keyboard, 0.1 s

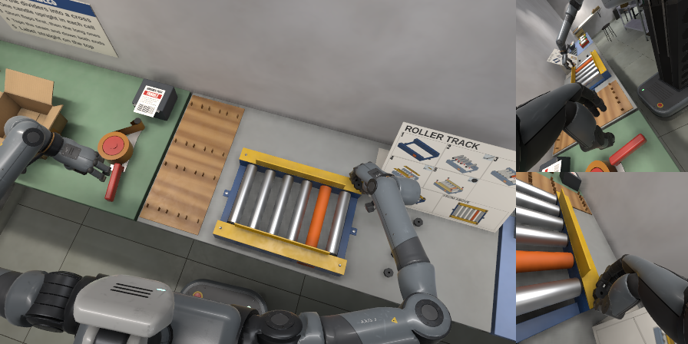R 320 1140 399, 0 100 -1, -43 1 90, 18, tips 14 29 123, 25 64 124, 6 62 124, -13 41 58. L -487 1011 390, 0 100 1, -98 -1 21, 43, tips 17 -17 124, 26 -76 125, 6 -76 125, -13 -40 66. Base. Camera 1221, -1 93 36, 100 1 0

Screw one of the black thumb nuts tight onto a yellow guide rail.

R> e4 x15 L> x1
